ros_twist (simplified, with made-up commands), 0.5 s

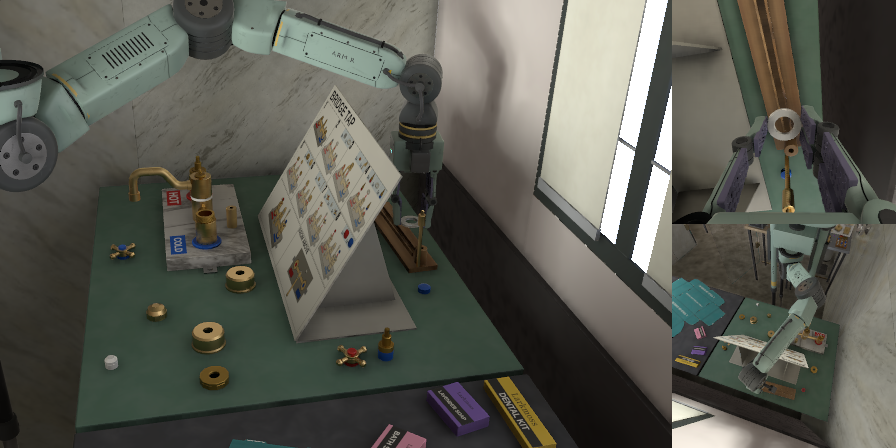R 864 43 838, 0 0 -100, 99 -17 0, 37. Base. Camera 427 -1116 1456, 22 86 -46, 97 -24 2

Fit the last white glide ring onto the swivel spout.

twist: {linear: {x: -0.007, y: 0.113, z: 0.092}, angular: {x: 0.00, y: 0.00, z: 0.00}}
gripper: {position: 0.032}
cmd_vel: {linear: {x: 0.000, y: 0.000}, angular: {z: 0.000}}
